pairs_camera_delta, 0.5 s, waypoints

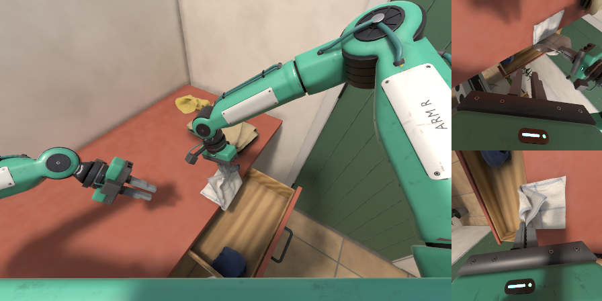R 1 80 624, 24 76 60, -79 -20 58, 2. L -217 119 515, 76 43 49, 55 -83 -12, 18. Base. Head 0 48. Camera 1444, 0 -67 -75

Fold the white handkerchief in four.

R: position x=-30 y=+8 z=+37 rotation rx=-5.2 ry=+5.8 rz=-5.1 grip=-2 | L: position x=+0 y=+0 z=+0 | base forward=+0 left=+0 turn_left=+0.0 | head pan=-0.1 tilt=+0.0
